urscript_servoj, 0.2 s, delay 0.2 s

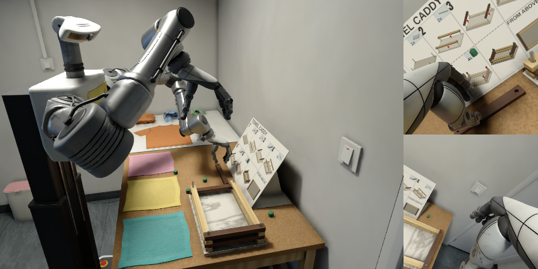R joints 73 78 -28 118 -96 100 -126, 499 -259 515, 0 0 -100, 100 0 0, 104, tips 9 -10 133, 25 112 135, 7 113 135, -11 113 131. L joints 70 62 -108 118 19 -60 113, 598 234 96, 0 0 -100, -99 -12 0, 30, tips 15 -28 134, 25 -73 135, 6 -74 136, -12 -74 132. Torso joints 787. Base. Camera 465 -1010 771, 3 92 -39, 100 -4 -2
servoj([1.2718, 1.3664, -0.4828, 2.0627, -1.6794, 1.7522, -2.2032]) # right
rq_move(0) # right
set_thumb([0.009, -0.010, 0.133]) # right
set_index([0.025, 0.112, 0.135]) # right
set_middle([0.007, 0.113, 0.135]) # right
set_ring([-0.011, 0.113, 0.131]) # right
servoj([1.2233, 1.0760, -1.8926, 2.0681, 0.3368, -1.0405, 1.9668]) # left
rq_move(182) # left
set_thumb([0.015, -0.028, 0.134]) # left
set_index([0.025, -0.073, 0.135]) # left
set_middle([0.006, -0.074, 0.136]) # left
set_ring([-0.012, -0.074, 0.132]) # left
set_torso([0.787])
set_base([0.000, 0.000, 0.0000])

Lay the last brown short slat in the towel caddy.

servoj([1.2745, 1.3662, -0.4825, 2.0620, -1.6781, 1.7546, -2.2031]) # right
servoj([1.1427, 1.0101, -1.9001, 1.9462, 0.2575, -0.9892, 1.9993]) # left
set_thumb([0.015, -0.027, 0.134]) # left
